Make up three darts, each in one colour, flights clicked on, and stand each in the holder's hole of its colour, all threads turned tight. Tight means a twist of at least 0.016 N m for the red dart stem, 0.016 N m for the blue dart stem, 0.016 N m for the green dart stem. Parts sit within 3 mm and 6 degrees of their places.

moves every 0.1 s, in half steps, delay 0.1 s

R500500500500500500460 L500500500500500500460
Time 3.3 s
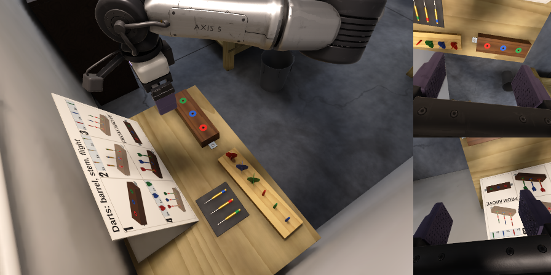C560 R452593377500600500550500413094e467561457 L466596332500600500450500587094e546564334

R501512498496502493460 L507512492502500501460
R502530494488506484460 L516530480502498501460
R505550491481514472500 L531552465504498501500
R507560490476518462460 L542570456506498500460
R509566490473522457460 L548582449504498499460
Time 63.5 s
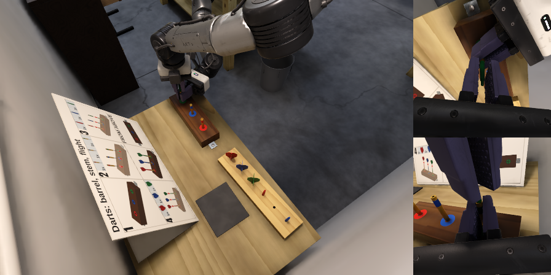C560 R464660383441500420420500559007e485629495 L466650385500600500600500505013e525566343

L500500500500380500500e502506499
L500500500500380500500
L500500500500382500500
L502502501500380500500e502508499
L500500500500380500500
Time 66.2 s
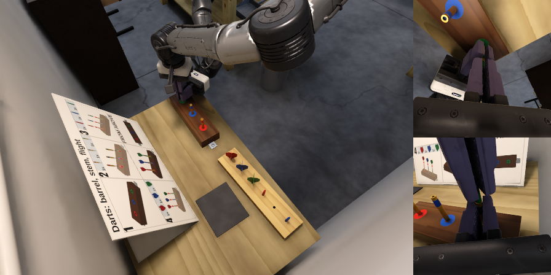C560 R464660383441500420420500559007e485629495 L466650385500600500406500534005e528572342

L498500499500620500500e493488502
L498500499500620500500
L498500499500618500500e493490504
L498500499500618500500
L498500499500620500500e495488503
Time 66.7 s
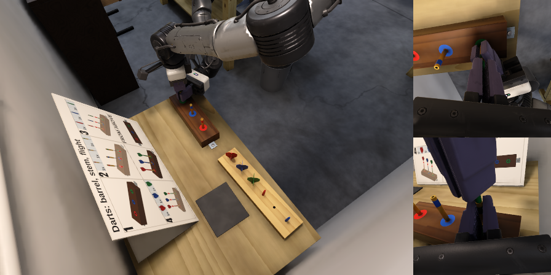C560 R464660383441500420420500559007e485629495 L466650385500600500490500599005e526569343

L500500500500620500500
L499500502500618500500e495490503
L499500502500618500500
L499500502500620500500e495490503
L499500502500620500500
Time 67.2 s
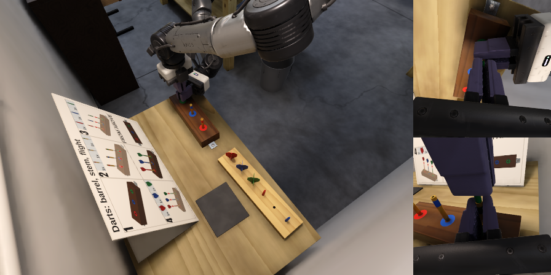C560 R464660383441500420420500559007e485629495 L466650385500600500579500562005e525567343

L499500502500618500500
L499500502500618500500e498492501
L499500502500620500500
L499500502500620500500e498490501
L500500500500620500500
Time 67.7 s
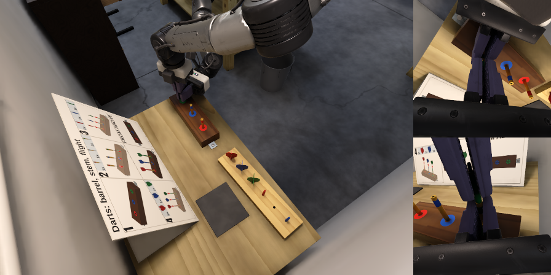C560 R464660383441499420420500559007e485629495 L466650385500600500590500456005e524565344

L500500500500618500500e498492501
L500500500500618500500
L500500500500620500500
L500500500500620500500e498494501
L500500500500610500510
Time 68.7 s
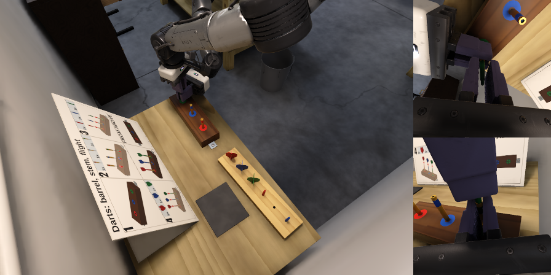C560 R464660383441500420420500559007e485629495 L466650385500600500448500414013e523563344

L500500500500492500500
L500500500500452500500e500498500
L500500500500408500500
L500500500500388500500e500502500
L500500500500386500500
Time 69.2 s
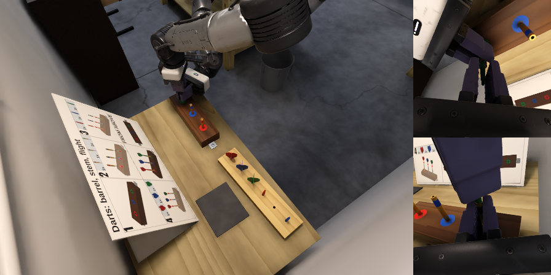C560 R464660383441500420420500559007e485629495 L465650385500600500481500402013e523563344

L500498500500386500500
L500500500500386500500e502504499
L500502500500384500500
L500500500500384500500e500502500
L500500500500386500500
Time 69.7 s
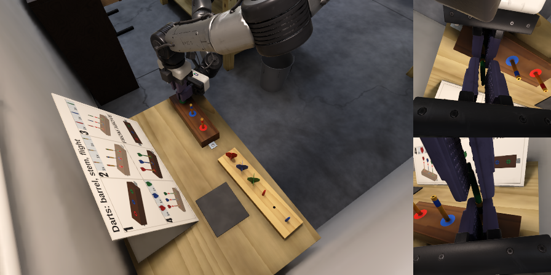C560 R464660383441500420420500559007e485629495 L466650385500600500584500446013e524565344

L498498499500386500500
L500500500500386500500e502506499
L500500500500386500500
L500500500500384500500e502506499
L500502500500384500500
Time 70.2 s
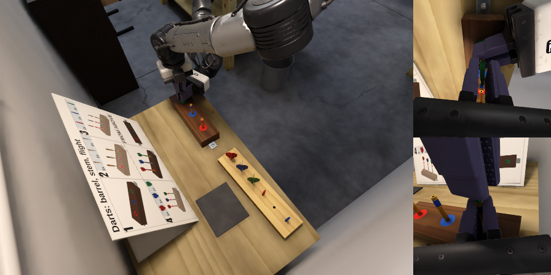C560 R464660383441500420420500559007e485629495 L465650385500600500587500549013e525566343

L500500500500386500500e502506499
L502500501500386500500
L500500500500384500500e505504497
L500502500500384500500
L498500499500384500500
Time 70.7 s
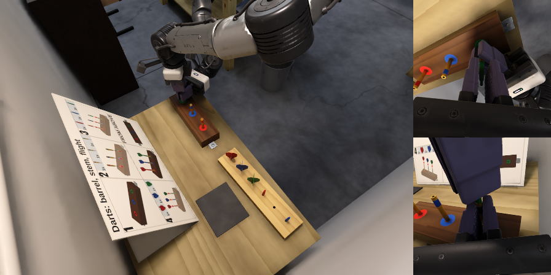C560 R464660383441500420420500559007e485629495 L466650385500600500498500600013e526568343

L500500500500386500500e504512499
L500500500500386500500
L500500500500394500487e505506497
L500500500500432500500
hold
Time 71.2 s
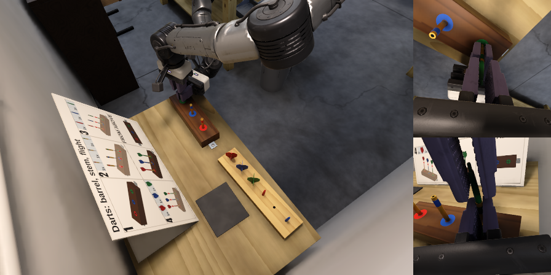C560 R464660383441500420420500559007e485629495 L465650385500600500417500556013e527571343

L500500500
hold
hold
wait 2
L500500500502548501500
L500500500502598501500e496490501
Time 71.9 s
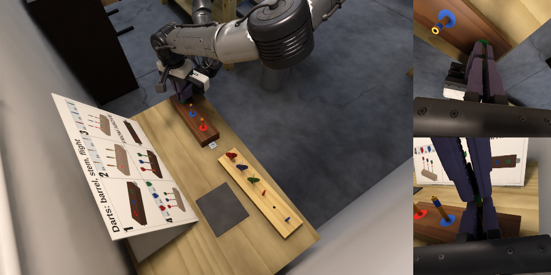C560 R464660383441500420420500559007e485629495 L466650385500600500412501547005e527571343

L500500500500618500500
L499500502500618500500
L500500500500618500500e493488504
L500500500500618500500
L500500500500618500500
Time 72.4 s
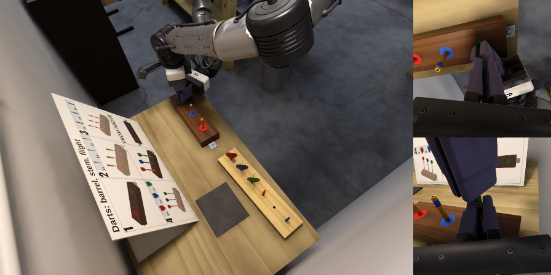C560 R464660383441500420420500559007e485629495 L466650385500600500495500600005e526569343

L500500500500618500500e493490504
L500500500500620500500
L500500500500618500500
L500500500500618500500e495492503
L500500500500620500500
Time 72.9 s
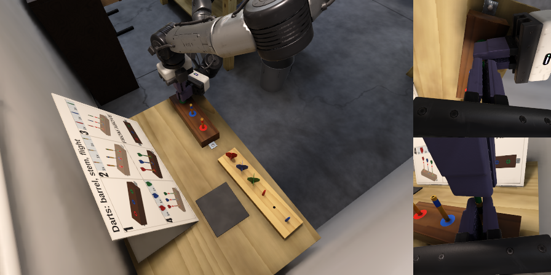C560 R464660383440500420420500560007e485629495 L466650385500600500587500549005e525567343

L500500500500620500500
L500500500500618500500e495492503
L500500500500620500500
L500500500500620500500
L500500500500618500500e498490501
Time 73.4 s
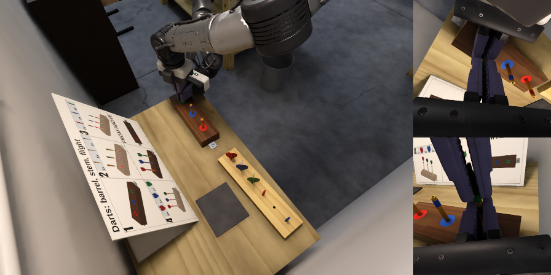C560 R464660383440500420420500560007e485629495 L466650385500600500582500443005e524565344

L500500500500620500500
L499500502500620500500
R500500500500498500517 L500500500500610500516e500496500
L500500500500570500500
L500500500500526500500
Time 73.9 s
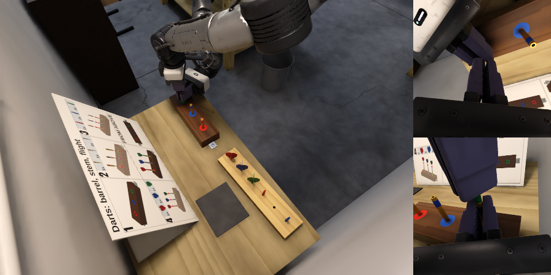C560 R464660383440500420420500560007e485629495 L466650385500600500497500400005e523563344

hold
hold
hold
hold
hold
R512500516 L500482500
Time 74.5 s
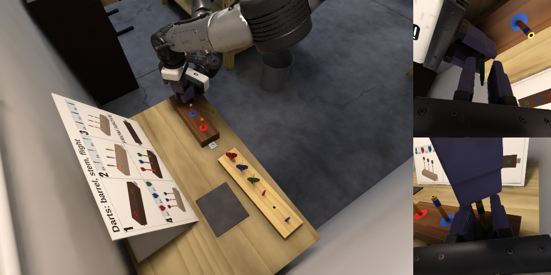C560 R464660383441500419419500559024e484629496 L466650385500600500476500403021e523563344

R526500526 L501460496500496500500
R542502512 L511438482500472500500e518456474
R549500481500502500500 L527432464500448500500e532448461
R546500449 L544448434500432500500e553458447
R534502433 L559476417501424498500e570476439
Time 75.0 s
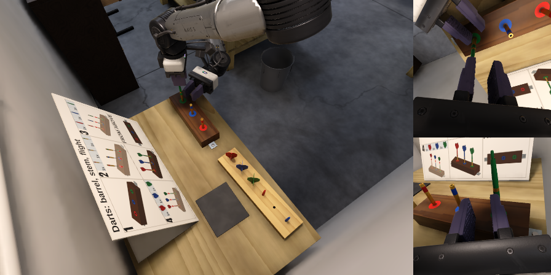C560 R472660384441500419419500559024e488631497 L468638381500600500496500400021e527555339

R515500435e516502438 L565496411501422498500e578488439
R498500449 L565508411500424500500e580494446
R485500465 L565516411500424500500
R485498473 L565520411501422498500
R489502486 L565524411501422498500
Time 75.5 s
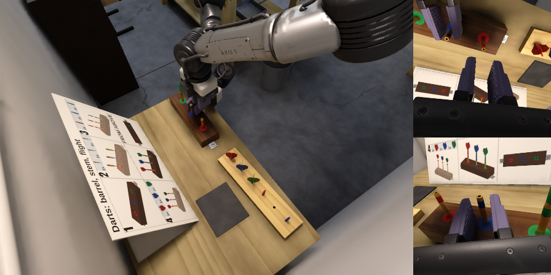C560 R474660369440500420420500560024e493629482 L487638355500600500569500427021e548551323

L563524412500424500500
L563524412500424500500e574504474
R500500500 L564524410500422500500
L564522410498422499500
L565524411499424498500
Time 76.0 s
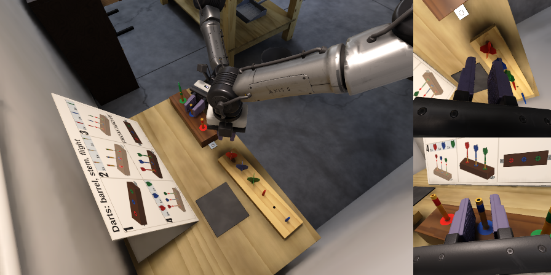C560 R473660368440500420420500560024e492630480 L505644331500600501600500492021e570554315

L565524413500424500500
L565524413500424500500e562504493
L565524411500424500500e551502496
L562522410498424499500
L564524410498422499500
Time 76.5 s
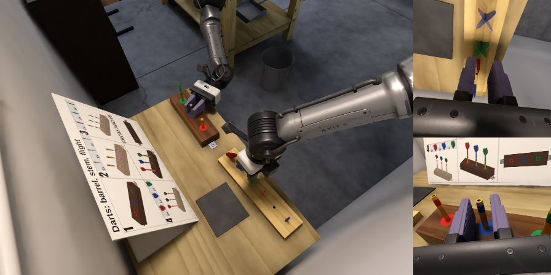C560 R473660368440500420420500560024e492629480 L522651306500600501580500561021e587557312

L565524413500424500500
L562524416500428500500
L555522424500434500500
L541522443498448499500e506506502
L525518464498466499500
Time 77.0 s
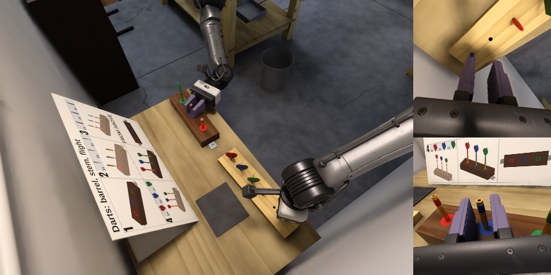C560 R473660368440500420420500560024e492629480 L539657284500600501524499597021e596561313

L509510482500482500500
hold
L500500500
hold
L500502500
L500518500498500499500
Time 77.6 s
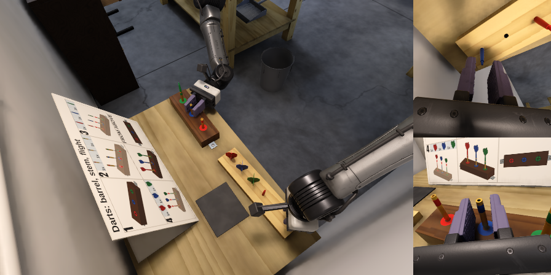C560 R473660368440500420420500560024e492629480 L541659281500600501513499599021e596562313

L502536501
L502540501
L502532501
L500518500
hold
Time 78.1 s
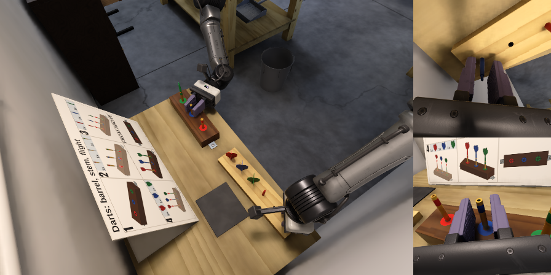C560 R473660368440500420420500560024e492629480 L541666281500600500512500599021e593566313

hold
L500500500498502499480
L500500500
L500500500500500500500
hold
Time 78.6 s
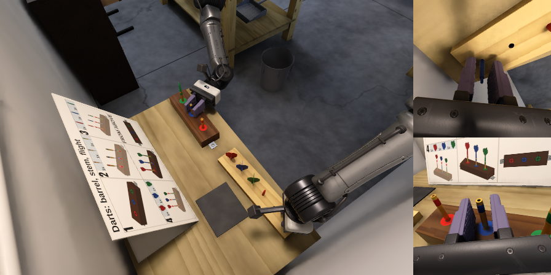C560 R473660368440500420420500560024e492629480 L541667281500600499513501599021e592566313

hold
hold
hold
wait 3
L500482500
L497462503500496500500
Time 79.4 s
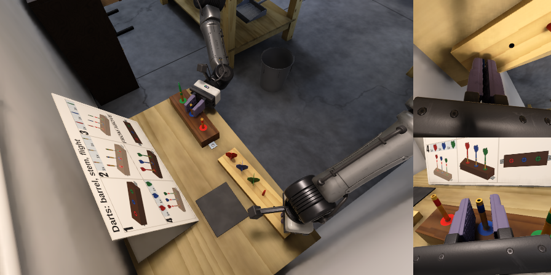C560 R473660368440500420420500560024e492629480 L541667281500600499513501599005e592566313

L487444517500478500500
L472436538500458500500e516462494
L456444560500446500500e501464496
L445460576502442501500e484476497
L438474584502440501500
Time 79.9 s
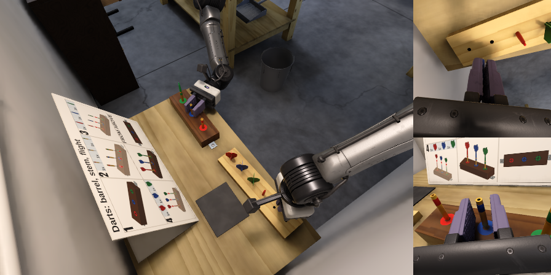C560 R473660368440500420420500560024e492630480 L536654288500600499486501599005e596558312

L438484586500440500500
L435486587500438500500
L435488587502438501500e449496502
L438490586502440501500e443496504
L438490586500440500500e440500507
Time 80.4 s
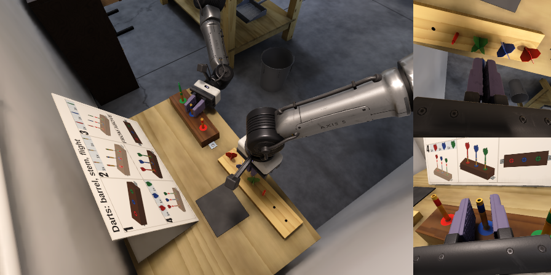C560 R473660368440500420420500560024e492630480 L518648312500600499435501576005e586556312

L436490585500438500500e435498510
L436490585500438500500
R500500500 L438488586500440500500
L438490586500440500500
L438490586499440502500e428506525
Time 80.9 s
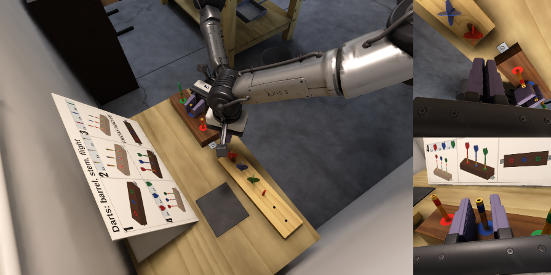C560 R473660368440500420420500560024e492630480 L503646333501600499406501534005e568556316

L438490586499440502500e427502529
L436490585502438501500e421506535
L438494586502438501500e424508538
L441500581500442500500
L448510572499448502500
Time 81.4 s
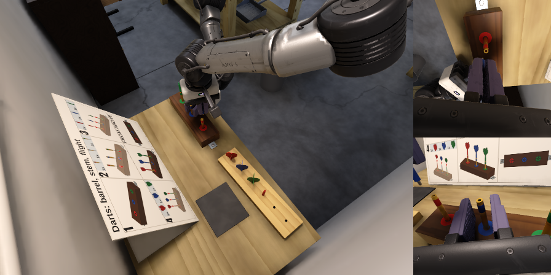C560 R473660368440500420420500560024e492630480 L484643359500600500404500472005e547558324

L463520550499462502500
L480524527500474500500
L493516508500486500500
L499506502
hold
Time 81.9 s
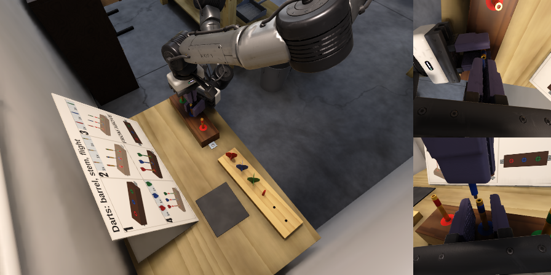C560 R473660368440500420420500560024e492630480 L475647370501600500418500443005e537564332

hold
L496504499
R500500500500500500476 L494506498502500501500
L496508499
L498508499
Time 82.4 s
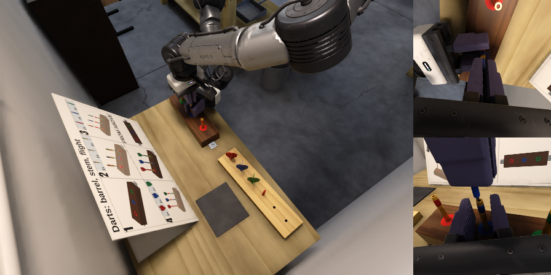C560 R473660368440500420420500560024e492630480 L475648370500600500418500443005e536564332

L500506500
hold
R500500500
hold
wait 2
L500502500500550500500e495494503
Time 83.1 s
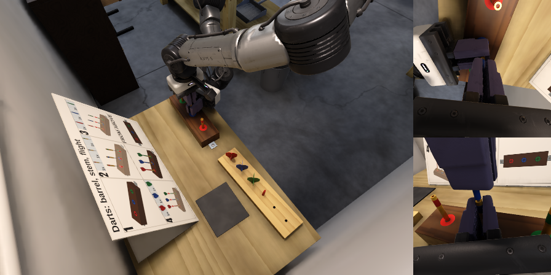C560 R473660368440500420420500560007e492630480 L475649370500600500418500443005e536565332

L500504500500600500500
L500504500500618500500e495490503
L500502500499620502500
L500502500499620502500
L500504500499620502500e495494503
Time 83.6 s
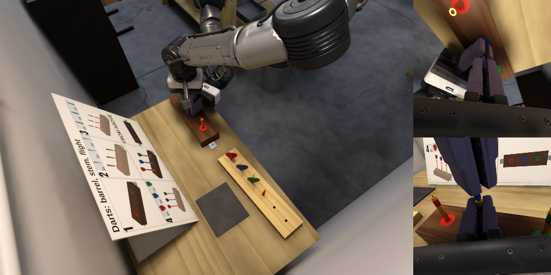C560 R473660368440500420420500560007e492629480 L475649370500600500402500519005e535563333

L498502499500620500500
L498502499500620500500e493492504
L498502499499620502500
L498502501499622502500e495490503
L498502501499622502500
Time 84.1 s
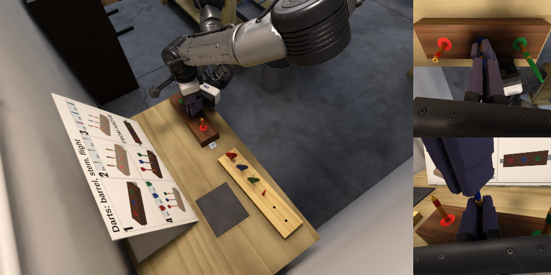C560 R473660368440500420420501560007e492630480 L475649370501600501464500593005e535561333

L498502501499620502500
L498502501499620502500e495494503
L497502503499620502500
L497502503500620500500e494494505
L499502504502622501500
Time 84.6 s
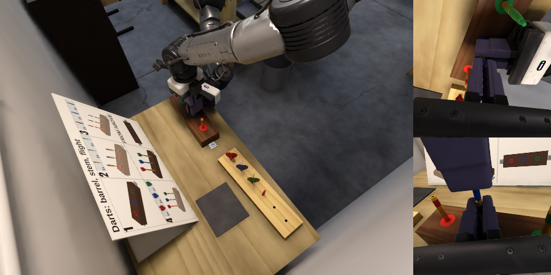C560 R473660368440500420420501560007e492630481 L475649370500600500576500565005e534560334

L499502504502622501500e494492505
L499502504499620502500
L499502504499620502500
L501502502500620500500e495498503
L501502502500622500500
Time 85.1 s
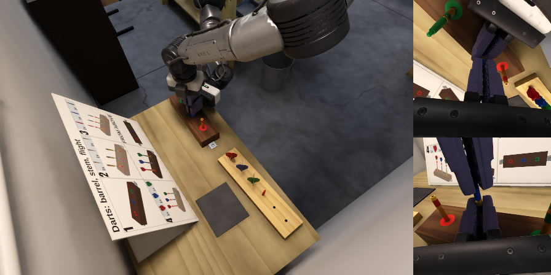C560 R473660368440499420420500560007e492629480 L475649370500600500592500460005e533558334

L501502502500622500500
L501502502500620500500e494496505
L501502502500620500500
L499502502500620500500
L502504501500610500510e498496501
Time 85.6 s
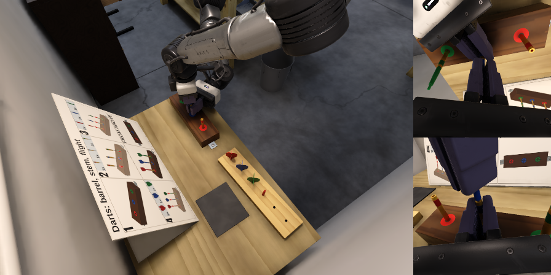C560 R473660368440499420420500560007e492629480 L475649370500600500503500400005e532557335

L502502501500568500508
L502502501500526500500
hold
L500502500
hold
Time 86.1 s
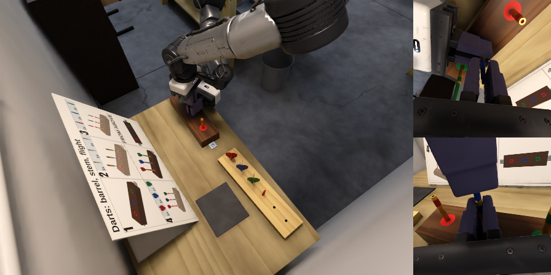C560 R473660368440500420420500560007e492629480 L475650370500600500451500413013e532557335

L500500500500490500500
L500500500500450500500
L500500500500406500500e500502500
L500500500500384500500
L498498499500380500500
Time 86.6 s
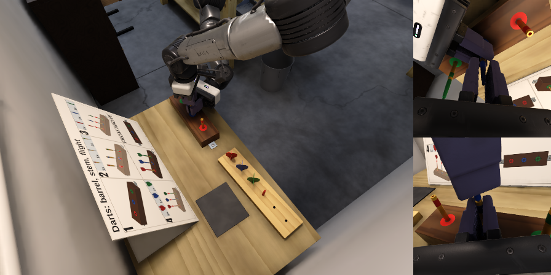C560 R473660368440500420420500560007e492629480 L475650370500600500486500401013e532557335

L500500500500382500500e500502500
L500500500500382500500
L500500500500380500500
L500500500500380500500e500502500
L500500500500380500500
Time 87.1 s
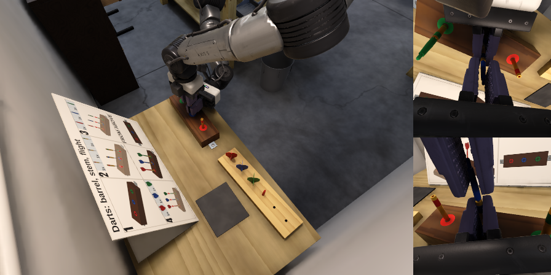C560 R473660368440500420420500560007e492629480 L475649370500600500576500435013e533559334

L500500500500382500500
L502502501501382498500e502504499
L500500500500380500500
L498498499500380500500e500504500
L500500500500382500500
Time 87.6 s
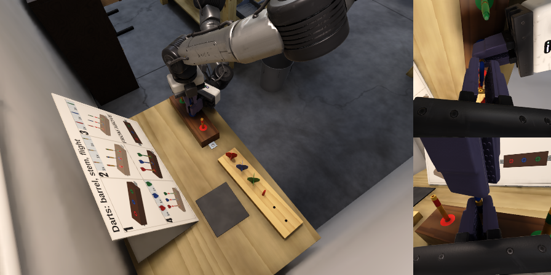C560 R473660368440500420420500560007e492629480 L475650370500600500592500540013e533560334

L500500500500382500500e502506499
L500500500500380500500
L500500500500380500500e502504499
L500502500500382500500
L500500500500382500500e502504499
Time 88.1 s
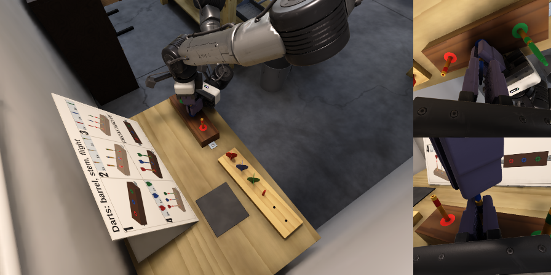C560 R473660368440500420420500560007e492629480 L475649370500600500492500600013e534561333

L500500500502380501500
L500500500502380501500e502504499
L502500501501382498500
L500498500500382500500
L500500500500380500500e505508497
